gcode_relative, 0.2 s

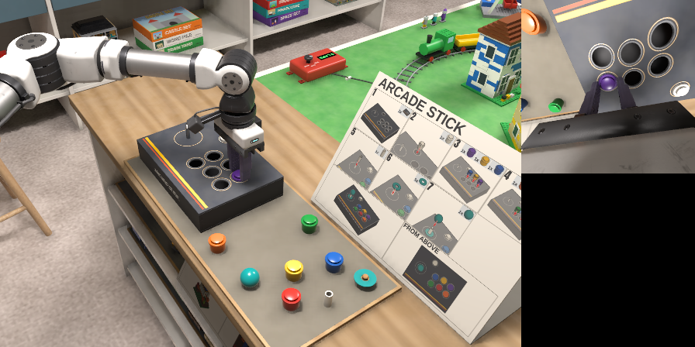R 785 -61 83, 0 0 -100, 14 99 0, 30. Camera 252 -716 773, 51 57 -64, 74 -67 0

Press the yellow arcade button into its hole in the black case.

G91 G1 X-0.9 Y-0.4 Z9.2 A0.0 B0.0 C0.0 S38.4
